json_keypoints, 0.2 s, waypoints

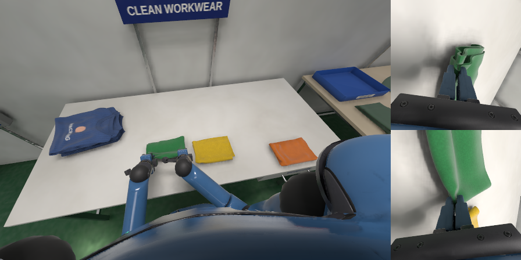R 450 -18 867, 64 -4 -76, 76 -4 64, 8. L 460 160 866, 64 -4 -76, 76 -4 64, 10. Base. Head -12 55. Camera 101 -15 1596, 56 -12 -82, -21 -98 0
{"right": {"points": [372.6, -13.8, 958.8, 439.2, -17.6, 858.1, 460.4, -18.7, 876.0]}, "left": {"points": [382.6, 164.5, 957.9, 471.2, 159.2, 875.8, 448.5, 160.3, 856.5]}, "base": [0.0, 0.0, 0.000], "head": [-0.211, 0.961]}

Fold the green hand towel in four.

{"right": {"points": [352.4, -12.5, 947.5, 422.5, -17.0, 849.4, 441.4, -17.9, 866.2]}, "left": {"points": [361.9, 164.9, 946.5, 451.3, 160.0, 865.6, 431.9, 161.0, 848.2]}, "base": [-0.1, 0.0, 0.000]}
